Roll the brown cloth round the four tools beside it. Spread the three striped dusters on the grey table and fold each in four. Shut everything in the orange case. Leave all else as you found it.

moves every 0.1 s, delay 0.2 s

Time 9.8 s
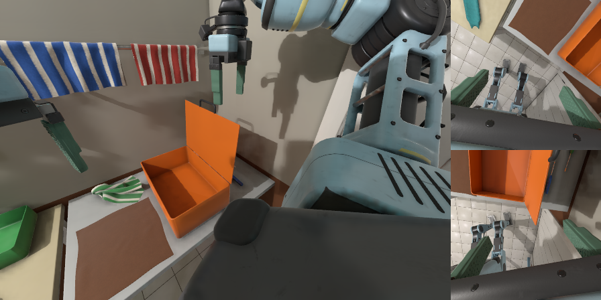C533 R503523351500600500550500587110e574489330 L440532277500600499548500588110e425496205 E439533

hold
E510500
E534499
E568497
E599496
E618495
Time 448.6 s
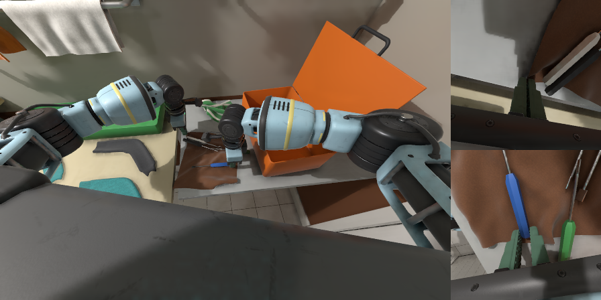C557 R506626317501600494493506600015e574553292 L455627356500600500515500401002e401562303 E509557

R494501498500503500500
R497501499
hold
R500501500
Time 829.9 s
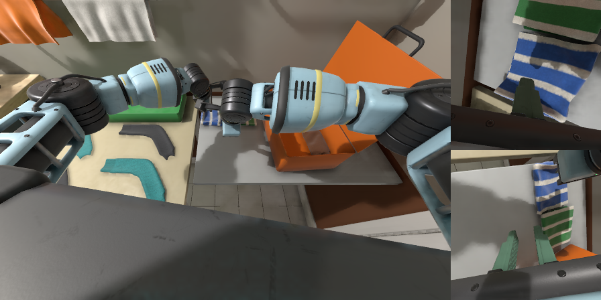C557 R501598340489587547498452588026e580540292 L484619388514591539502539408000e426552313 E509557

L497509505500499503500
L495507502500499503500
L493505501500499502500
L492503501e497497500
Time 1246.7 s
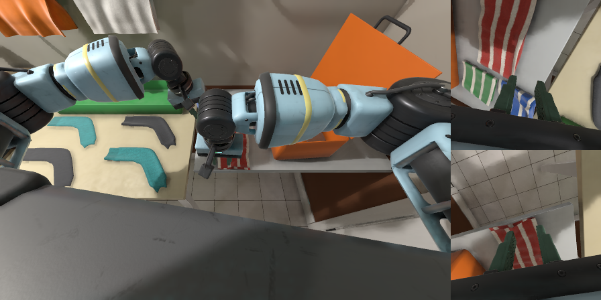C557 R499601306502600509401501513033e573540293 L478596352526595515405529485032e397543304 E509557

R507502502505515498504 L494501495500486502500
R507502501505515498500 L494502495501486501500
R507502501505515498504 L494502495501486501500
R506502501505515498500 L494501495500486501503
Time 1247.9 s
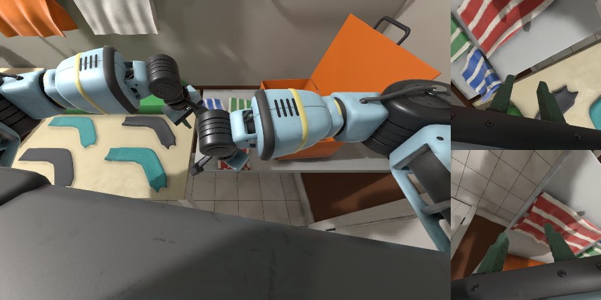C557 R507606308516595525429494570056e574542293 L471598344510595528432527432036e393543302 E509557

R501509505508510509504 L502505489501489494504
R501509505508510509500 L502505489501489494500
R501509504508510509503 L502505489501489494505
R501509504508510508500 L502505490501489494500
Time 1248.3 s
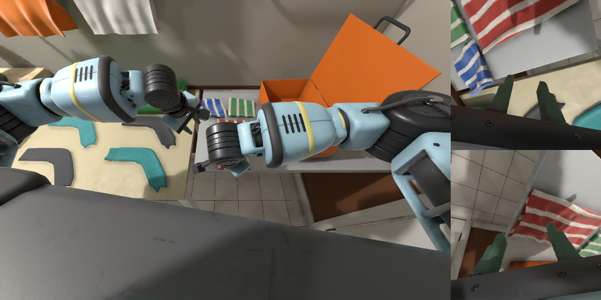C557 R507610310509594534442477579063e578546292 L472601340513594531447533422040e391546301 E509557

R502509505508511508504 L502505490500488494500
R501509505509510509500 L501504490500488494500
R501509505509510509503 L501505489501489494500
R502509505508510508500 L502505490501489494500
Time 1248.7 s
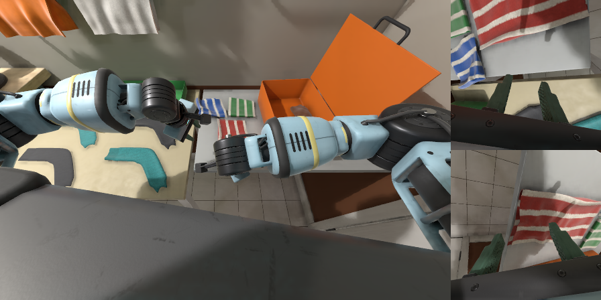C557 R508614312504590544459461583070e581552290 L473602335516592535464538415041e389549299 E509557

R502509504508510508504 L502505490501489494503
R502509504508510509500 L501504490501489494500
R502508505508510509500 L501505489500489494500
R502509504508510508500 L501505489501490495500
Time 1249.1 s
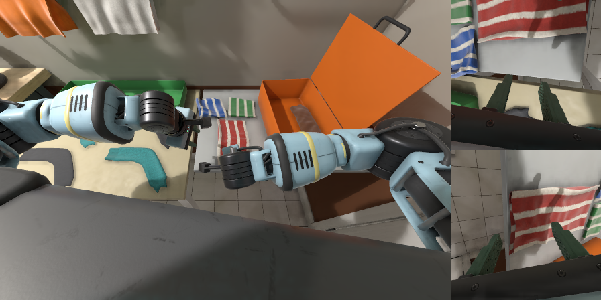C557 R508618313500584554478447582077e584558288 L473604331518590539483542411044e388553297 E509557

R502509504507509507503e500512497 L502506490502491495503e499505499
R502511503505506505500 L502507490503493496500e500506499
R501511502503504503500 L503507490504496498500
R500512501 L504508490505498499500
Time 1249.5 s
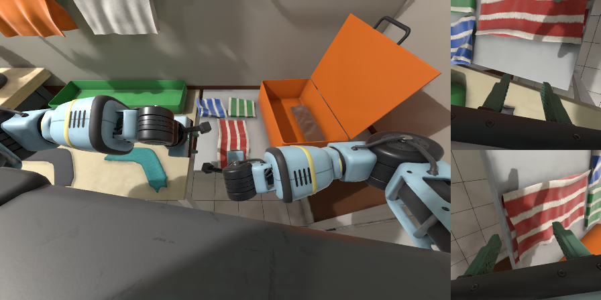C557 R509621315499578563496437578080e584563286 L474606326519588544499545411047e387555296 E509557

R500513500501500500500 L504510490506499500500
R500513500 L503510490506500501500
R500512500 L504508491506501500503
R500509500 L503506493504500500500
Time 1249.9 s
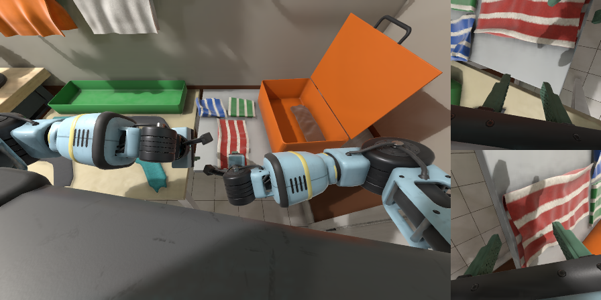C557 R509627315499576564498436576080e584567285 L475610321519584551502551414047e389560296 E509557

R500506500 L502503496503500500500
L501502497
hold
hold
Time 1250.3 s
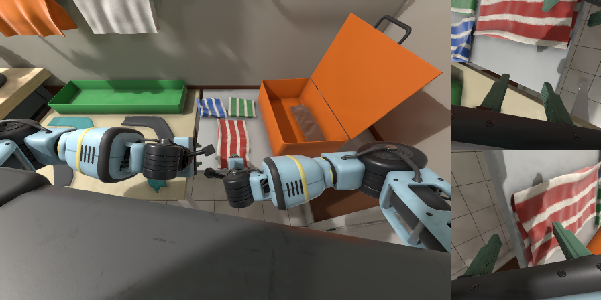C557 R509630315499576564498436576080e583568284 L477612319519581556502556417050e390563295 E509557

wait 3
R500501500
hold
R500502500
hold
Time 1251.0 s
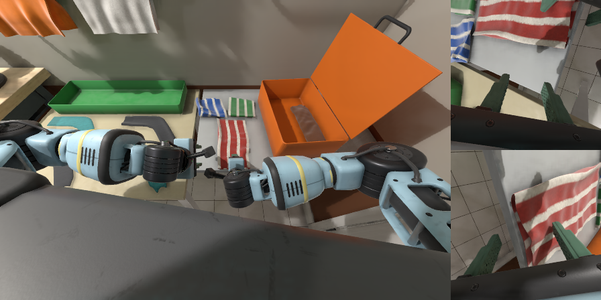C557 R509630315499576564498436576080e584568284 L477612319519581556502556417050e390563295 E509557

R500501500
R499501500
R500502500
R500502498
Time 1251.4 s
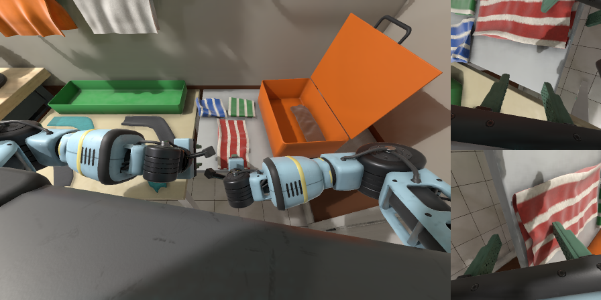C557 R509631315499576564498436576080e583569284 L477612319519581556502556417050e390563295 E509557

R500501496
R500501495
R500502494
R500502494
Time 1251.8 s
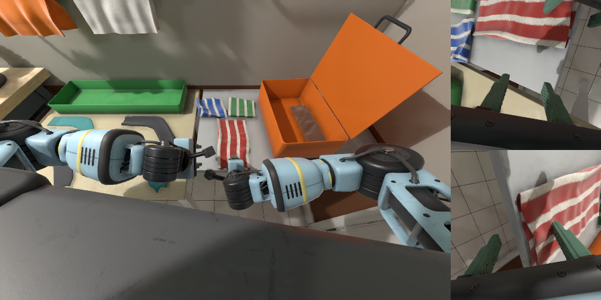C557 R509631314499576564498436576080e583569284 L477612319519581556502556417050e390563295 E509557

R500501494
R500501494
R500502494
R500502495
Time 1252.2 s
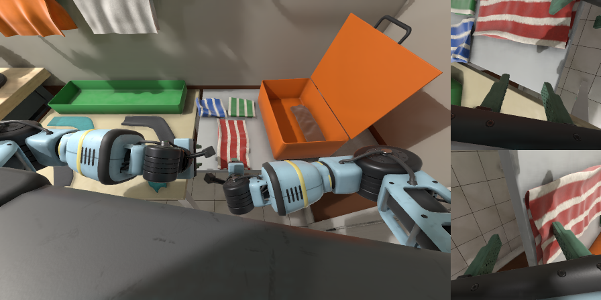C557 R509632311499576564498436576080e583570284 L477612319519581556502556417050e390563295 E509557

R500502495
R500501494
R500501494
R501501495
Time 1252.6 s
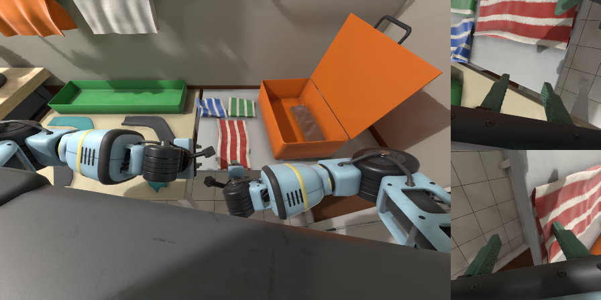C557 R509633309499576564498435576080e583572283 L477612319519581556502556417050e390563295 E509557

hold
R500501500
hold
hold
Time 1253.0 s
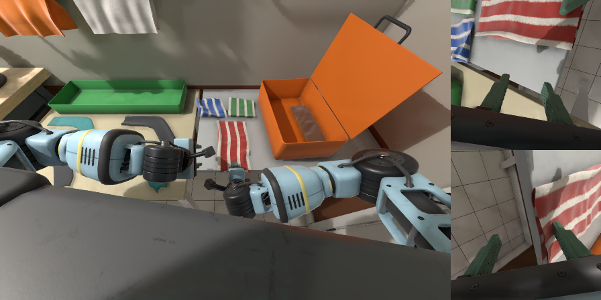C557 R509633308499576565498435576080e583572283 L477612319519581556502556417050e390563295 E509557

R500499501
R500497502
R500494504
R500492505
R500493508
R500496511
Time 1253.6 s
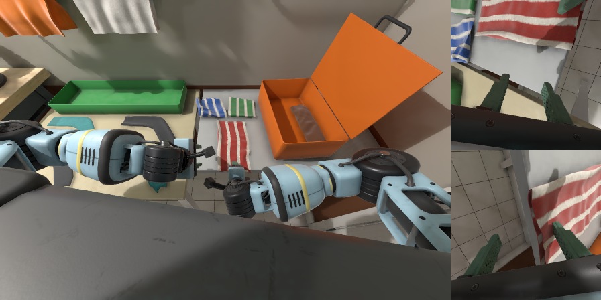C557 R509631309499576564498436576080e584571283 L477612319519581556502556417050e390563295 E509557

R500500512
R500503511
R500505508
R499505504
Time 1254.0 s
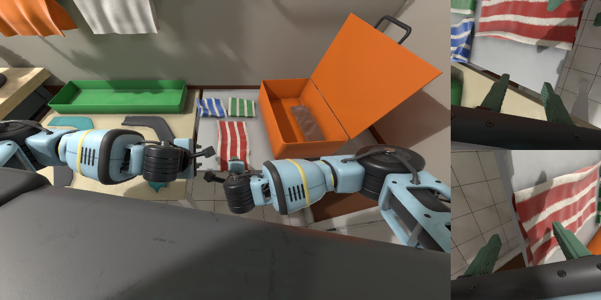C557 R509630313499576564498436576080e584570284 L477612319519581556502556417050e390563295 E509557

R499505502
R500504502
hold
hold
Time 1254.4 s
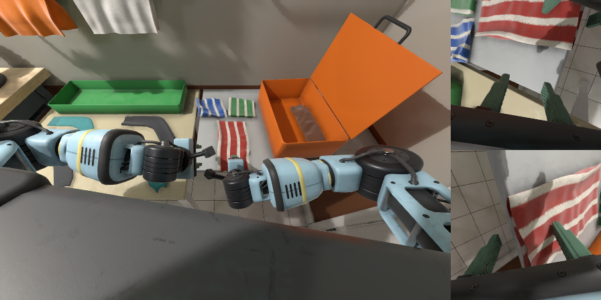C557 R509632315499576564498436576080e583570284 L477612319519581556502556417050e390563295 E509557

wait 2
R500501500499501500500
R500502500
R500502500500500500500
R500502500
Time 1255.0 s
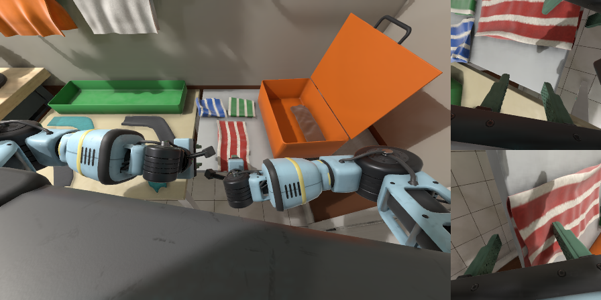C557 R509633316499577564499436577080e583571284 L477612319519581556502556417050e390563295 E509557

R500503500
hold
R500502500
R500502499
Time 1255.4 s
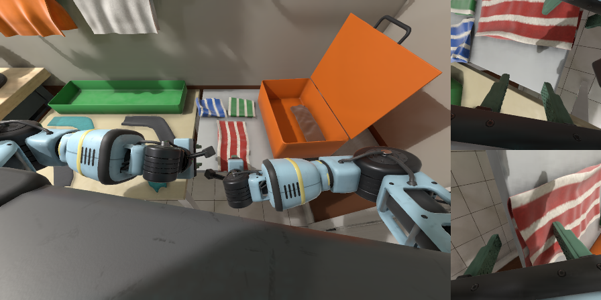C557 R509633316499576565499435576081e583571283 L477612319519581556502556417050e390563295 E509557

R500502497
R500502495
R501502494
R501502494
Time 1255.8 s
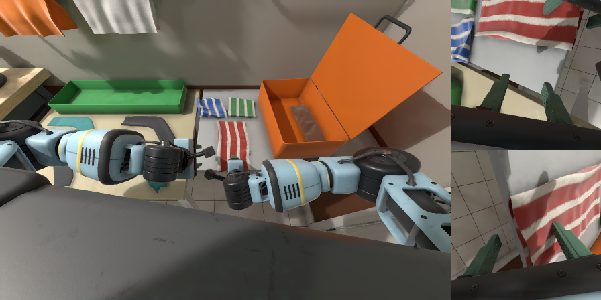C557 R509633315499576565499435576081e583571283 L477612319519581556502556417050e390563295 E509557

R500502494
R500502494
R500502494
R500502494
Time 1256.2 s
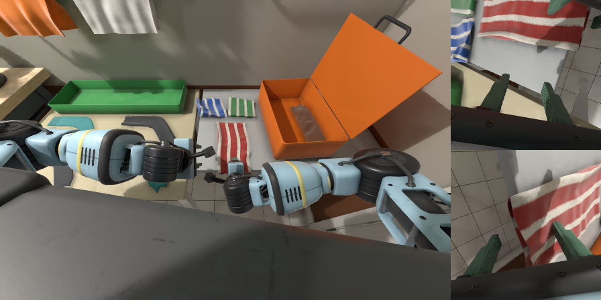C557 R509633313499576565499435576081e583572283 L477612319519581556502556417050e390563295 E509557

R500502494
R500502495
hold
hold
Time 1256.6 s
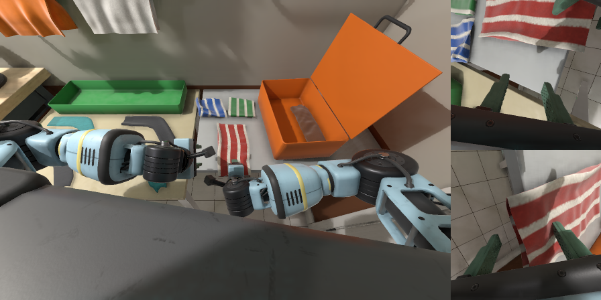C557 R509633311499576565499435576081e583572283 L477612319519581556502556417050e390563295 E509557

hold
R501501499 L501501498501500500500
R501499499500500500497 L502501496502500500503
R502497499 L503503492503499501500
R503495499501500500500 L504504490504499501505
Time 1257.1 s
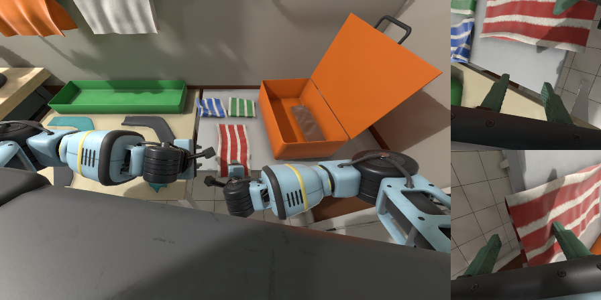C557 R509633310499576565499435576078e584572282 L477613318519580557502558418051e391563295 E509557

R504493500 L505504488504500501500
R504493500502500500496 L506505486505500500500
R505494500503499500500 L506506487506499500500
R506495499504499500496 L507508488507499501503
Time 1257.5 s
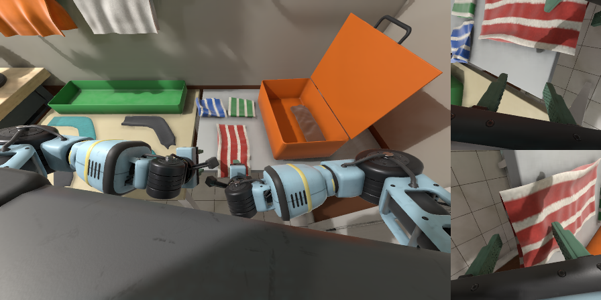C557 R511630310499575566499434575074e585571282 L479614313518577562502563422056e395568296 E509557

R507495499505499501500 L508510491508500501500
R509497499506499501496 L509512493509500501500
R511498499507499501500 L509514494509500501500
R511498498507498501497 L510514495509500500500
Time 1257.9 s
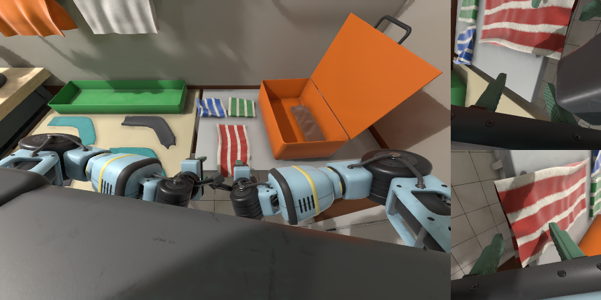C557 R514628309497570571498428570066e589571281 L482618309516569571501571430059e401576296 E509557

R511498498507498501500 L509513496509500500500
R510498499507499501500 L510511497509500500500e517512499
R508499499506499501500 L510509499507500500500
R507500499506499501496 L511507501505500500500
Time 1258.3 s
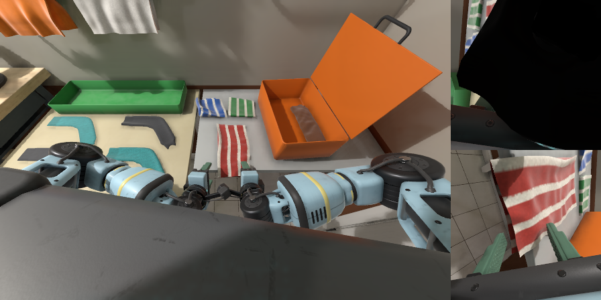C557 R518627309494562578498422562063e594571279 L486624307516559579501580440059e408582295 E509557

R506500500505499501500 L511505502503500500500
R504500500504500501500 L511504502503500500500
R502500500503500500500 L511502503
L510502503
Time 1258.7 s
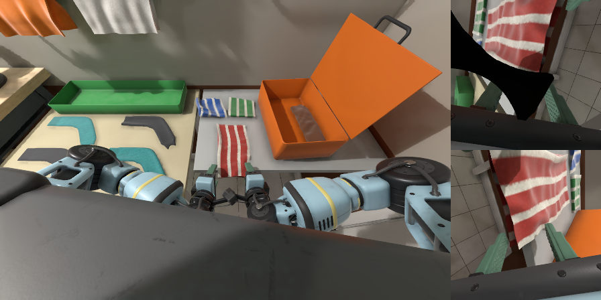C557 R521627309492556582499417556059e596572277 L491626308516554583501584445059e414585295 E509557

R501500500 L510501502
L509500502
L507500501
L504501501
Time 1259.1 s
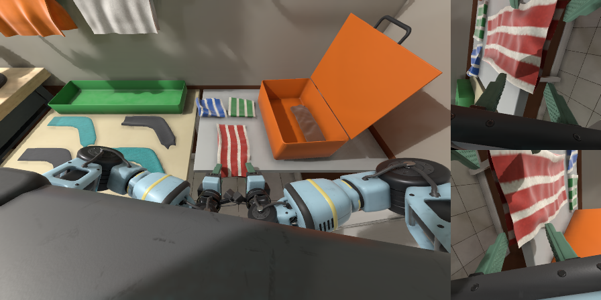C557 R521627309492555583499417555059e597572277 L496627309516553583501584446059e418587295 E509557

hold
L500500500
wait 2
L500500500
hold
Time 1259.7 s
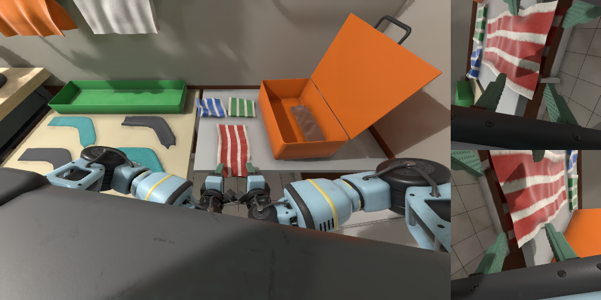C557 R521627309492555583499417555059e597572277 L497627309516553583501584446059e419587295 E509557

hold
R500501502501500500500 L500501501
R499501503501500501493 L501501502500500500492
R499500503501500501500 L500501503
R499499502501500500487 L500499502501500500490
R500499501e498496503 L500498501
R500498500500500500490e499496503 L501498500500500500490
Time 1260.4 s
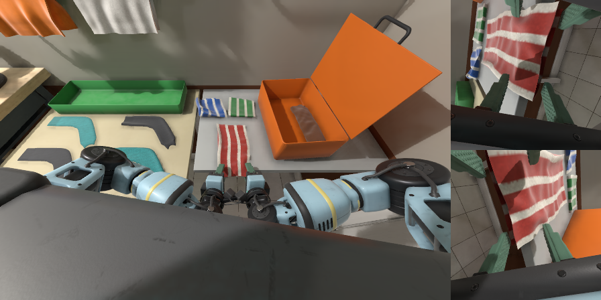C557 R521627310492554584499416554045e596573277 L497627310516553583501584446044e418587295 E509557

R500497500 L500497500e502497503
R500497500500500500491 L500497500500500500490
R500497501 L500497500
R500497500500500500491 L500498500500500500490
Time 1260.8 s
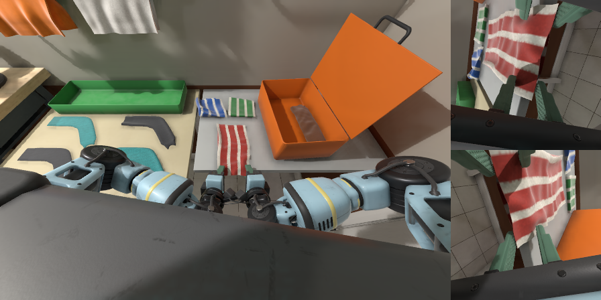C557 R521626310492554584499416554025e596571278 L497626310516553583501584446025e419586296 E509557

R500497499 L500498500500500500490
R500498499 L500498500
hold
hold
